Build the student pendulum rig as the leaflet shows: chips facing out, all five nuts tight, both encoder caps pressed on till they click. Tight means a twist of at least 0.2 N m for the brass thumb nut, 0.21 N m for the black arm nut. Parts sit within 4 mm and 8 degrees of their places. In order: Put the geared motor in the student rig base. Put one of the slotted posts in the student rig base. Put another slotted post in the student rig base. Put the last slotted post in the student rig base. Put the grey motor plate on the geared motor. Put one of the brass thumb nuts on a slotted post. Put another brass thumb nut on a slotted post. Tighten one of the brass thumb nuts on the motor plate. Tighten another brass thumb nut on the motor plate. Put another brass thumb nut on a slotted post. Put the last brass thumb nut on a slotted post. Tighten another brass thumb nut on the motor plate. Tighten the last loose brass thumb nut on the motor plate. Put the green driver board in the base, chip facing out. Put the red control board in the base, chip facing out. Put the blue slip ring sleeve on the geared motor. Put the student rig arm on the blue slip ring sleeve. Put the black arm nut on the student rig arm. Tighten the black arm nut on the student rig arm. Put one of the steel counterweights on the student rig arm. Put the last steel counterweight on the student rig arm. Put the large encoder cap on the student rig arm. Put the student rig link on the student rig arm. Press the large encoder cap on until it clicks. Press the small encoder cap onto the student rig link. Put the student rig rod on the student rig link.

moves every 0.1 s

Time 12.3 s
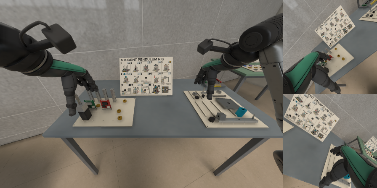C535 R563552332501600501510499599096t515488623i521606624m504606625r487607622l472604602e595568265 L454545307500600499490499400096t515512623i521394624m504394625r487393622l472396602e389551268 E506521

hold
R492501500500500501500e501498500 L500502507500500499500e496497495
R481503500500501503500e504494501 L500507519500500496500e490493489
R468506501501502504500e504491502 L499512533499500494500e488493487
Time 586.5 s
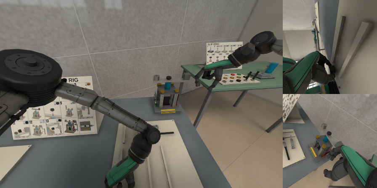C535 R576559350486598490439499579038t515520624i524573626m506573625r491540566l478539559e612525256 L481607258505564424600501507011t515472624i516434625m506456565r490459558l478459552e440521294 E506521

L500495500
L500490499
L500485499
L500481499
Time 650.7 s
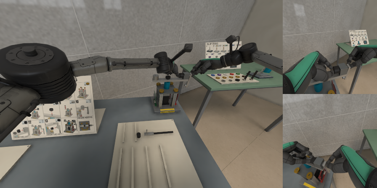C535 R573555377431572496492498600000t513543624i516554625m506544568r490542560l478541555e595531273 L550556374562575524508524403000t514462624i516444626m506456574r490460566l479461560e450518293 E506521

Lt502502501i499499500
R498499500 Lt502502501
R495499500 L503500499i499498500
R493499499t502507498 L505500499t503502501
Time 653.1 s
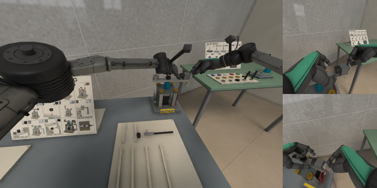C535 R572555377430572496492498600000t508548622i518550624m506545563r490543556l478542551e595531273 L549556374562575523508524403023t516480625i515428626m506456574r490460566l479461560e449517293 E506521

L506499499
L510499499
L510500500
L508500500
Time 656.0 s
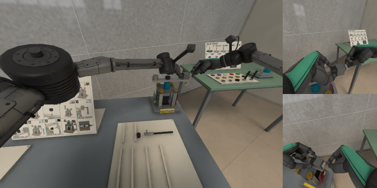C535 R573555377430572496492498600000t508547622i517549624m506544565r490542558l479541553e595532273 L552556374562575523508524403013t516474624i515437625m506455563r490458556l478458551e452518293 E506521

Rr500501498e499511502 L498499500
Rm500501499l500501499e498510502
Rt508509497m500501499e497510502
Re497510503
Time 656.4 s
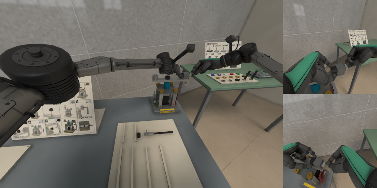C535 R573555377430572496492498600000t508547622i517548624m506545563r490543556l478542551e594536273 L552556374562575523508524403013t516474624i515437625m506455562r490458556l478458551e452518293 E506521

R499499500m500500499e496509503
Re495509503
Rl500500499e494508503
Re494508503
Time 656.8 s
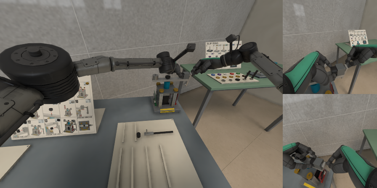C535 R573555377430572496492498600000t508547622i517548624m506545563r490543556l478542551e592539274 L552556374562575523508524403013t516474624i515437625m506455562r490458556l478458551e452518293 E506521

R499498499e493508503
Re493508504
R499499500e492506504
Re491505504
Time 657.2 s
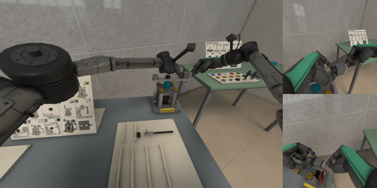C535 R573554376430571496492498600000t508547622i517548624m506545563r490543556l478542550e589542276 L552556374562575523508524403013t516474624i515437625m506455562r490458556l478458551e452518293 E506521

hold
hold
R499499499501500499500
hold
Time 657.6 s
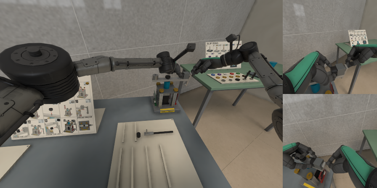C535 R573555376431572496492497600000t508547622i517548624m506545563r490543556l478542550e588543276 L552556374562575523508524403013t516474624i515437625m506455562r490458556l478458551e452518293 E506521

hold
R507498500 L500499499t499486497
R515496499 L501499499501500500500t499490498i501510497
R522491495 L501499499t500497499i501503499
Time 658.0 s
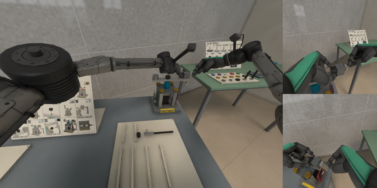C535 R577554376431572496492497600000t508547622i517548624m506545563r490543556l478542550e588541277 L553555374562574524508525403013t515474624i515436625m506455562r490458556l478458551e452518293 E506521

R525489490 L500499499t501501500i500499500
R520491484 L497496498t501501500i500499500
R510495478 L494492497t500502500i500499500
R504498474 L493490497t500503500i500498500e494490498
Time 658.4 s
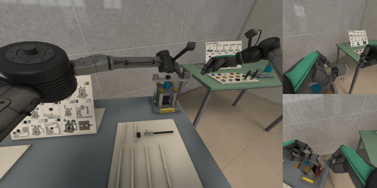C535 R584551369431572497492497600000t508547622i517548624m506545563r490543556l478542550e594544273 L551554373562574524508525403016t516476624i515435626m506455562r490458556l478458551e451517293 E506521

R502498473 L491488496t500506500i500493500m500500502r500501502l500501501e492489498
R500498472 L486478494t500505500i500492500m500502507r500503503l501503503
R498500474499499501500 L481474490499500502500t499498500i500498500m500502508r500502506l501502505
R498499484 L477473486499499506500m500501507r500501504
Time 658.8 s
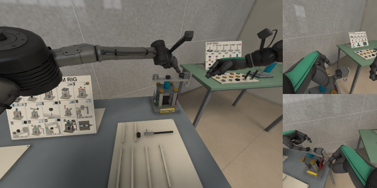C535 R584550358431572496492497600000t508547622i517548624m506545563r490543556l478542550e602555264 L545545370561576524508525403021t516479624i515428626m506457570r490460561l479461555e445512291 E506521

L476483481498499510500m500500505r500500503l500500502
L479499479497499514500m500500502r500500502l500499503e490480491
L483513479496498517500m500499502r500500502l500500504
R500500500 L486519479496498518500r500500502l500500502
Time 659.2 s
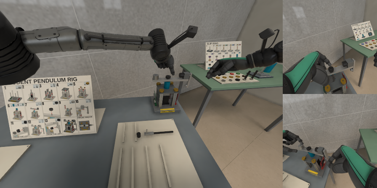C535 R584550358430572496491498600000t508547622i517548624m506545563r490543556l478542550e602556264 L536546362544587522506522403018t515477624i515430626m507457573r490460564l478461559e439504288 E506521

L487520478496498519500r500500502l500500501
L486520478495498519500r500500502
L486519478496498519500
L486520479496498518500
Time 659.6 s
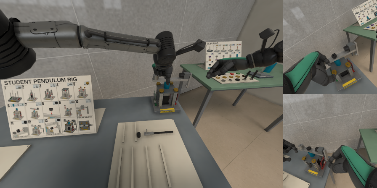C535 R584550358430572496491498600000t508547622i517548624m506545563r490543556l478542550e602556264 L529554352518597518503518402018t515477624i515430626m507456574r490460566l478461559e441500286 E506521

L487520478496498518500e512492496
L487520478496498518500e515491495
L486520478496498519500e515494496
L486520479496498519500
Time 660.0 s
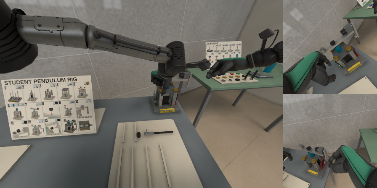C535 R584550358430572496491498600000t508547622i517548624m506545563r490543556l478542550e602556264 L522563343492599513502513401018t515477624i515430626m507456574r490460566l478461559e446497284 E506521

L486520479496498518500
L486520479496497518500
L486521479496498518500e514510505
L486521479496498518500
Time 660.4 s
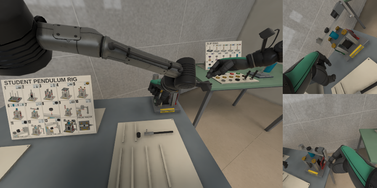C535 R584550358430572496491498600000t508547622i517548624m506545563r490543556l478542550e602556264 L514572334467594506503508400018t515477624i515430626m507456574r490460566l478461559e452499285 E506521

L486522479496498518500
L486521479496498518500
L485521479496497518500e517515505
L485521479496497518500e513523509
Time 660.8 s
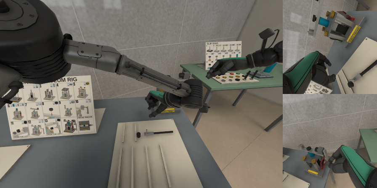C535 R584550358430572496491498600000t508547622i517548624m506545563r490543556l478542550e602556264 L507580325443582500505503400018t515477624i515430626m507456574r490460566l478461559e458503286 E506521

L485522479496498518500e509530512
L485523480496498518500e509533511
L486523482497498516500e507534510
L487524487498499511500e501531509
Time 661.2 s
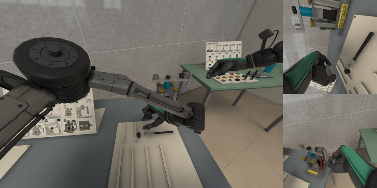C535 R584551358430572496491498600000t508547622i517548624m506545563r490543556l478542550e602556264 L501589316425566495507500400018t515477624i515430626m507456574r490460566l478461559e462516291 E506521

L489521492499499506500e497525507
L493513496
hold
hold
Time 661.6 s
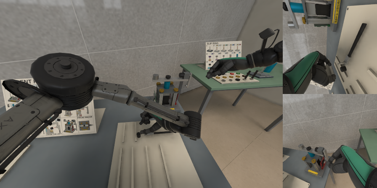C535 R584550358430572496491498600000t508547622i517548624m506545563r490543556l478542550e602556264 L498594315423564494508499400018t515477624i515430626m507456574r490460566l478461559e461523293 E506521

hold
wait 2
R500500500
R501500500
hold
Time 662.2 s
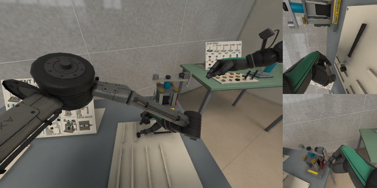C535 R584550358430572496491498600000t508547622i517548624m506545563r490543556l478542550e602556264 L498594315423564494508499400018t515477624i515430626m507456574r490460566l478461559e461523293 E506521

hold
L498508499e497509502
L496517498e497515503
L494522497
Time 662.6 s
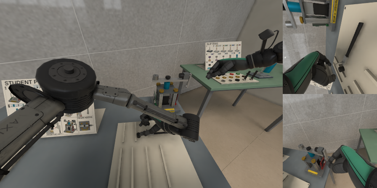C535 R584551358430572496491498600000t508547622i517548624m506545563r490543556l478542550e602556264 L498597315423564494508499400018t515477624i515430626m507456574r490460566l478461559e460526293 E506521

L493522497
L493519498
L494515499
hold
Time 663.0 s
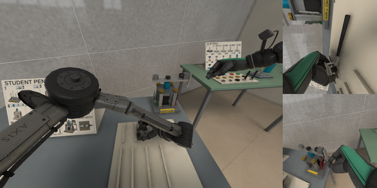C535 R584551358430572496491498600000t508547622i517548624m506545563r490543556l478542550e602556264 L495605314423564494507499400018t515477624i515430626m507456574r490460566l478461559e460531294 E506521

L499502500
L500500500
Lt500495500i500506500
hold
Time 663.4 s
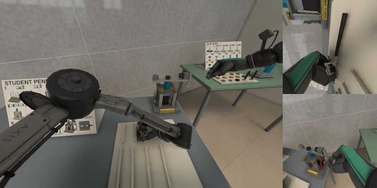C535 R584551358430572496491498600000t508547622i517548624m506545563r490543556l478542550e602556264 L495606314423564494507499400014t515474624i515433626m507456574r490460566l478461559e460531294 E506521

Lt500495500i500506500
Lt500495500i500506500
Li500506500
Lt500496500i501507500
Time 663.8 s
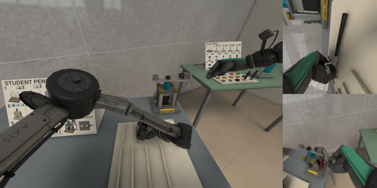C535 R584551358430572496491498600000t508547622i517548624m506545563r490543556l478542550e602556264 L495606314423564494507499400008t515470625i515438626m507456574r490460566l478461559e460531294 E506521

Lt500497499i501505498
L500499500t500493498i501507497m500500497r500500497l501500498
hold
Lt501490497i501508498m500500497r500500497l501500497
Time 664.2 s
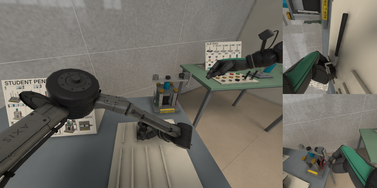C535 R584551358430572496491498600000t508547622i517548624m506545563r490543556l478542550e602556264 L495606314423564494507499400007t515470625i516440625m507456571r490460563l479461557e460531294 E506521

Lt501490498m500500497r500500497
Lt501491498m500500497r500500497l500500498
hold
Lm500500497r500499498l500499498
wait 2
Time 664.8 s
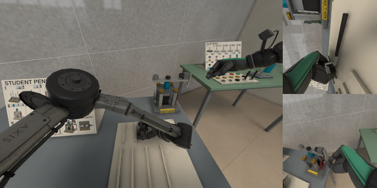C535 R584551358430572496491498600000t508547622i517548624m506545563r490543556l478542550e602556264 L495606314423564494507499400007t515470625i515439626m507456567r490460559l479459554e460531294 E506521

Lt501496499i501504499
Lt500501500i500501500m500500501r500501501l500501501
Li500499500
Lt500501500i500498500
Lt500502500i500498500
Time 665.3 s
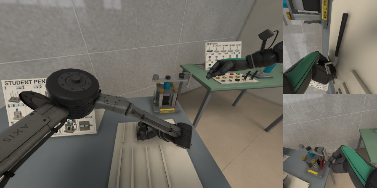C535 R584551358430572496491498600000t508547622i517548624m506545563r490543556l478542550e602556264 L495606314423564494507499400009t515471625i516438626m507456567r491461560l478460555e460531294 E506521

Lt500503500i499497500
Lt500506500i499492500m500500502r500500502l500500502
Lt500504500m500501504l500500503
Lt500502500i500496500r500500502l501500504
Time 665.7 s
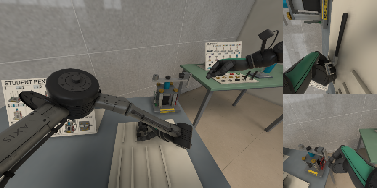C535 R584551358430572496491498600000t508547622i517548624m506545563r490543556l478542550e602556264 L495606314423564494507499400018t515477625i515431626m507456569r491461562l478461556e460531294 E506521

Li500499499m499501504r500500502l501501502
Lm499500502r500500502l500500502
Lm500500502l500500501
Lr499500502
Lm500500501
L499499500r500499501
L497500499r500499501
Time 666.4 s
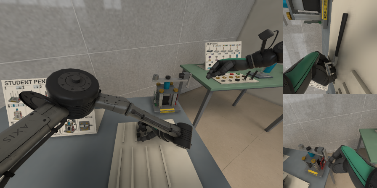C535 R584551358430572496491498600000t508547622i517548624m506545563r490543556l478542550e602556264 L495606314423564494507499400018t515477625i515430625m506457574r490461565l479461559e460531294 E506521

L497500499t500493499i500504500
L498500500
Lt500494500i500504500
Lt500497500i500504500
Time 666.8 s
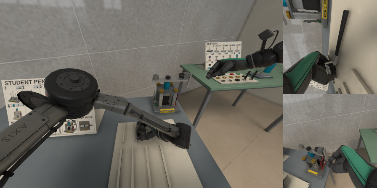C535 R584551358430572496491498600000t508547622i517548624m506545563r490543556l478542550e602556264 L494606314423564494507499400010t515470624i515433625m506457574r490460566l479461559e459531294 E506521

Lt500497500i500504500
Lt500496500i500504500
Lt500496500i500504500
Lt500499500i500501500
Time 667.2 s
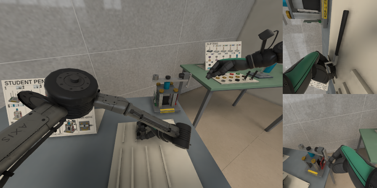C535 R584551358430572496491498600000t508547622i517548624m506545563r490543556l478542550e602556264 L494606314423564494507499400006t515468625i515436626m506457574r490460566l479461559e459531294 E506521

Lt501496498i501506498m500500499r500500498l500500499
Lt501495498m500500497r500500497l500500497
Lt501493498i501507498r500500497l501500497
Lm500500497r500500497
Lm500500497r500500497l501499498
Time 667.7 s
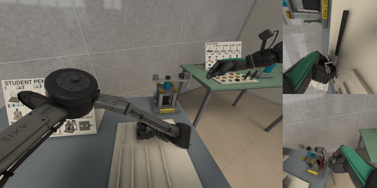C535 R584551358430572496491498600000t508547622i517548624m506545563r490543556l478542550e602556264 L494606314423564494507499400005t515467624i516438625m506457571r490460563l479461556e459531294 E506521

Lm500500497r500500497l500500498
Lm500500497l500500498
hold
Lm500499498r500499499l500499499
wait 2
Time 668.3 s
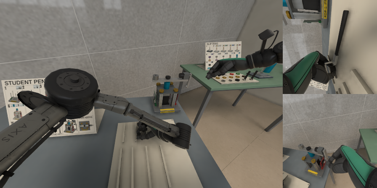C535 R584551358430572496491498600000t508547622i517548624m506545563r490543556l478542550e602556264 L494606314423564494507499400005t515467624i516438625m506456566r490459559l479460554e459531294 E506521

L500494500t500494499m500500499r500499499l500499499
L500489499
L500484499e498487499
L500482499e499482498
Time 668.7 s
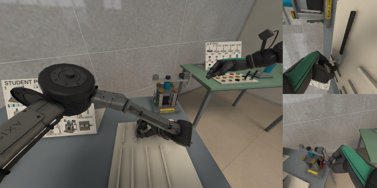C535 R584551358430572496491498600000t508547622i517548624m506545563r490543556l478542550e602556264 L494601314423564494507499400005t515467624i516438625m507456565r490459558l478459553e458528294 E506521

L500479500e501476496
L500480500e500479496
L500487500e498489498
hold
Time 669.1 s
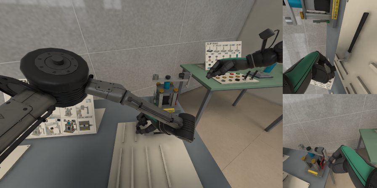C535 R584551358430572496491498600000t508547622i517548624m506545563r490543556l478542550e602556264 L494595314423564494507499400005t515467624i516438625m507456565r490459558l478459553e458520293 E506521

hold
hold
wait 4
L501500500
hold
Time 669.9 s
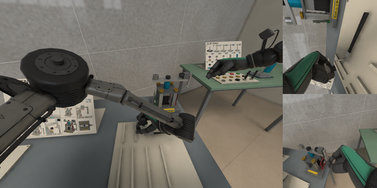C535 R584551358430572496491498600000t508547622i517548624m506545563r490543556l478542550e602556264 L494595314423564494507499400005t515467624i516438625m507456565r490459558l478459553e458521293 E506521

hold
hold
R497501496501496500500t508507498i501496497m500500501l500500501 L494495500500501496500
R493503490503491500500t508495501i500506500m500499505r500499504l501499503 L488490501500502491500
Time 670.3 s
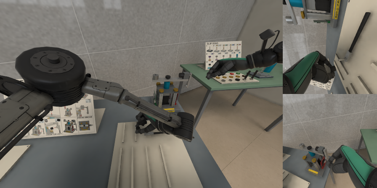C535 R583551357431572494488497599000t508547622i517548623m506545563r490543556l478542551e602556264 L492594314426567495506499400005t515467624i516438625m507456565r490459558l478459553e456520293 E506521

R490505485504487500500t507483502i498516501m500498508r500498508l501497507 L482484502499503487500
R488507482504484499500t507479502i498519502m500499508r500498505l501498507 L479482502498504485500e453477495
R487507481504482499500i498515502l500499505 L477480502498504484500e447477490
R487507480505481500500m500500503r500500502 L476479502498504484500e442485487
